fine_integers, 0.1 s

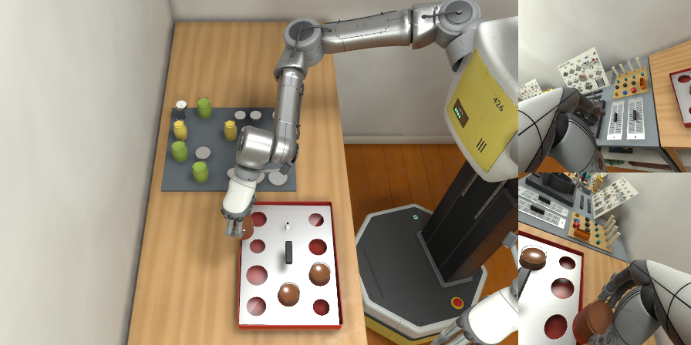R 712 15 147, 0 0 -100, 65 76 0, 47, tips 13 18 134, 26 80 135, 7 81 135, -11 47 60. L 384 449 362, 0 0 -100, -95 -30 0, 104, tips 9 10 133, 25 -112 135, 6 -113 135, -11 -113 131. Base. Camera 809 595 1268, -13 -54 -83, -97 24 0
71166,1537,14667,-10935,-29393,-8,4667,1319,1777,13403,2553,8036,13547,652,8091,13506,-1078,4691,6039,38424,44936,36175,25281,-18601,-2,10370,877,991,13309,2488,-11246,13485,649,-11257,13531,-1136,-11319,13131,0,0,0

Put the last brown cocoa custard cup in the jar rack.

70673,6896,14073,-10510,-29620,-46,3167,1474,4048,12993,2475,6880,13301,597,6950,13200,-1076,4621,6073,38407,44927,36158,25270,-18602,2,10370,877,991,13309,2492,-11246,13485,649,-11257,13531,-1139,-11319,13131,-2,-1,-2
